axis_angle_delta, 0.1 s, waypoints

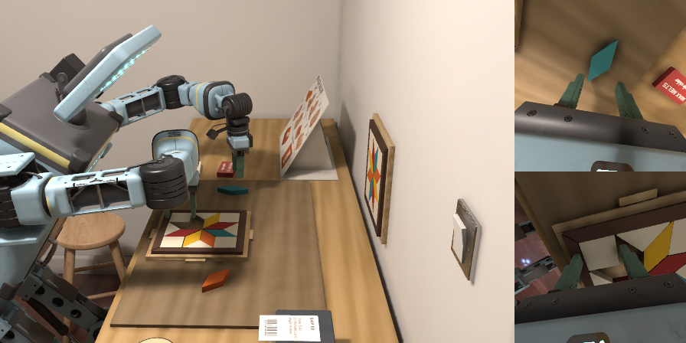R 382 69 864, 1 0 -100, 100 0 1, 62. L 530 288 902, -1 0 -100, -29 96 0, 52. Base. Camera 655 -1376 1600, -4 92 -39, 100 4 -1

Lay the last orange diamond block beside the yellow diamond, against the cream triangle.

right position: 0.0 -0.5 0.5; gripper: 5.2
left position: 0.1 0.1 0.0; rotation: -0.06 0.22 0.97 0.8
base: 0.0 0.0 0.0
